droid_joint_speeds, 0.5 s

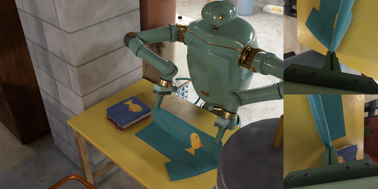R joints 107 27 -108 125 -152 94 -17, 472 -72 114, 44 3 -90, 90 6 44, 3. L joints -38 113 28 138 70 -66 12, 450 311 114, 43 3 -90, -90 -6 -43, 4. Torso joints 217. Base. Camera 1352 867 1098, -52 -63 -58, -76 65 -3

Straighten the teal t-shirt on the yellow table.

[-0.01, 0.00, -0.02, 0.02, -0.03, 0.01, 0.02, 0.99, -0.03, -0.01, 0.00, 0.02, -0.04, -0.01, 0.03, 0.99, 0.000, 0.000, 0.000, 0.000]
